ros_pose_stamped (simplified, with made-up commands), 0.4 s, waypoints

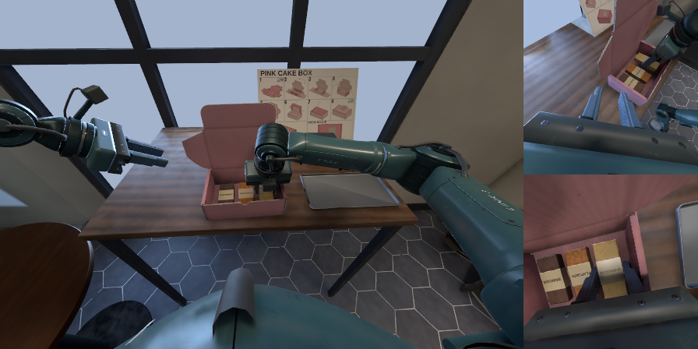R 468 -58 880, 32 1 -95, -1 -100 -1, 40. L 471 197 1014, 44 -62 -65, -87 -47 -14, 30. Base. Head -6 42. Camera 113 -9 1259, 74 -8 -67, -11 -99 0
right_pose: {position: {x: 0.4683, y: -0.0577, z: 0.8795}, orientation: {x: -0.987, y: 0.007, z: -0.160, w: 0.006}}
right_gripper: {position: 0.0398}
left_pose: {position: {x: 0.4714, y: 0.1971, z: 1.0144}, orientation: {x: 0.763, y: -0.493, z: 0.387, w: 0.156}}
left_gripper: {position: 0.0304}
base: {forward: 0.0000, left: 0.0000, turn_left: 0.000}
head: {pan: -0.106, tilt: 0.732}

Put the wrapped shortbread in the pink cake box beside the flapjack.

right_pose: {position: {x: 0.4687, y: -0.0575, z: 0.8611}, orientation: {x: -0.987, y: 0.007, z: -0.161, w: 0.006}}
right_gripper: {position: 0.0498}
left_pose: {position: {x: 0.4715, y: 0.1970, z: 1.0144}, orientation: {x: 0.763, y: -0.493, z: 0.387, w: 0.156}}
base: {forward: -0.0001, left: 0.0002, turn_left: 0.000}
